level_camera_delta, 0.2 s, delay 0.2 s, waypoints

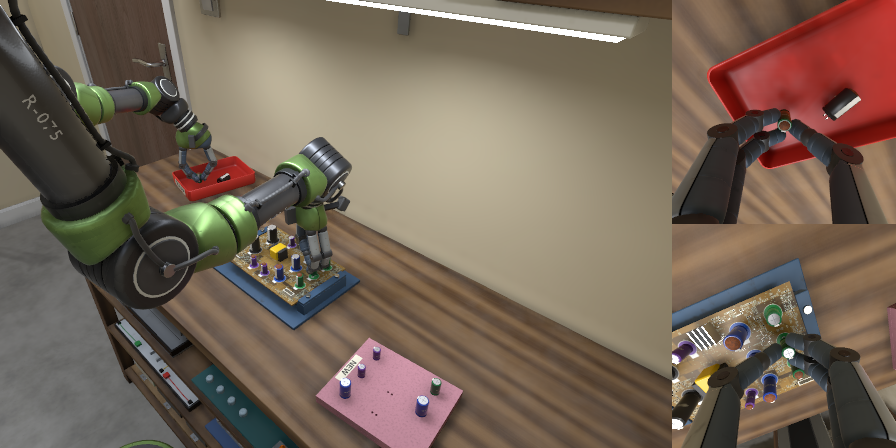R -43 568 707, 5 99 -11, 50 -13 -86, 3, tips 0 -9 145, 12 10 146, -12 10 146. L -379 591 1121, -5 100 -1, 99 5 13, 4, tips 0 13 145, 12 -12 147, -12 -4 145. Base. Camera 1415, 0 56 83, 100 -1 0

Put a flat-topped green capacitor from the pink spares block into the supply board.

R500511499500500500497t500509496i500492496m500490496 L500507500500501500496t500495499i500508496m500500500 B499500500
